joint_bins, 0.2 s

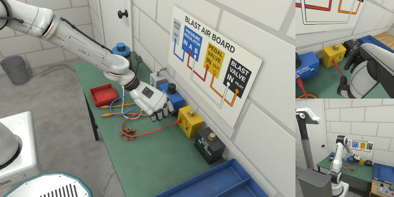R joints -2 22 114 -81 33 120, 697 -66 110, 27 10 -96, 50 -87 5, 10, tips 24 44 155, 25 89 157, 9 62 105, -14 57 94, -30 56 84. Torso joints 513. Base. Camera 353 -635 796, 33 66 -67, 90 -44 1

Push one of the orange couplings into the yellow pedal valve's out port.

132 118 140 120 104 122 20 128 128 128 128 128 128 128 128 128 128 128 128 128 128 128 128 128 128 128
